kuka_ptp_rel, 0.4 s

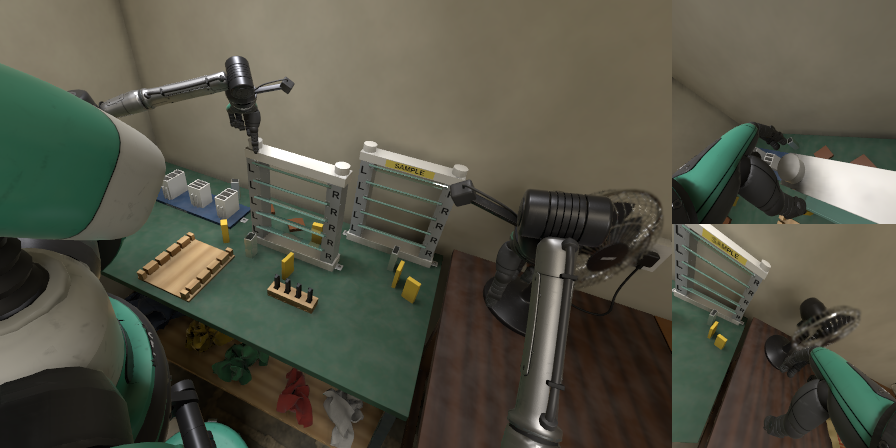R joints 75 31 -35 91 49 -97 18, 599 -174 361, 1 -2 -100, 96 27 1, 66, tips 15 6 125, 23 87 126, 6 87 126, -10 40 66, -21 39 60. L joints 113 81 -89 105 55 -103 87, 473 502 345, 8 3 -100, -31 -95 -5, 80, tips 15 1 124, 23 -94 126, 7 -94 125, -10 -40 64, -21 -39 59. Torso joints 255. Base. Camera 159 -281 721, 50 61 -62, 82 -57 10

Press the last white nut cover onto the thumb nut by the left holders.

R: PTP_REL {A1 0.01, A2 -0.02, A3 -0.02, A4 0.10, A5 -0.03, A6 -0.06, A7 0.08}
R: GRIP(65.4)
L: PTP_REL {A1 8.69, A2 0.32, A3 -2.79, A4 -1.95, A5 1.41, A6 -3.13, A7 -4.99}
L: GRIP(80.0)
L: SET_ring({ring_x 0.1, ring_y 0.1, ring_z 2.0})
L: SET_little({little_x 0.4, little_y -0.5, little_z 0.9})
